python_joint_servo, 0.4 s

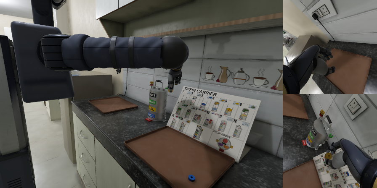R joints 93 48 -91 86 94 -55 -3, 630 -203 263, -1 0 -100, 76 65 -1, 19, tips 15 30 124, 24 65 125, 6 64 125, -10 43 56, -22 42 51. L joints 77 51 -59 98 45 -109 79, 591 355 318, 0 0 -100, -65 -76 -1, 31, tips 14 -23 124, 24 -70 125, 6 -70 125, -10 -40 66, -22 -39 60. Torso joints 798. Base. Camera -25 -743 426, 61 76 -23, 78 -62 4
right.servo_j([1.621, 0.835, -1.582, 1.495, 1.644, -0.964, -0.060])
right.gripper.move(0.019)
right.move_thumb(0.015, 0.030, 0.124)
right.move_index(0.024, 0.065, 0.125)
right.move_middle(0.006, 0.064, 0.125)
right.move_ring(-0.010, 0.043, 0.056)
right.move_little(-0.022, 0.042, 0.051)
left.servo_j([1.346, 0.888, -1.028, 1.708, 0.779, -1.900, 1.372])
left.gripper.move(0.031)
left.move_thumb(0.014, -0.023, 0.124)
left.move_index(0.024, -0.070, 0.125)
left.move_middle(0.006, -0.070, 0.125)
left.move_ring(-0.010, -0.040, 0.066)
left.move_little(-0.022, -0.039, 0.060)
torso.move(0.798)
base.move(0.000, 0.000, 0.000)

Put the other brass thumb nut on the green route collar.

right.servo_j([1.694, 0.549, -1.602, 1.209, 1.657, -1.000, -0.001])
right.gripper.move(0.004)
right.move_thumb(0.017, 0.051, 0.116)
right.move_index(0.022, 0.054, 0.122)
right.move_middle(0.006, 0.055, 0.121)
right.move_little(-0.021, 0.042, 0.051)
left.servo_j([1.350, 0.887, -1.027, 1.706, 0.781, -1.904, 1.370])
left.move_thumb(0.015, -0.023, 0.124)
left.move_middle(0.005, -0.070, 0.125)
left.move_little(-0.021, -0.039, 0.060)
torso.move(0.796)
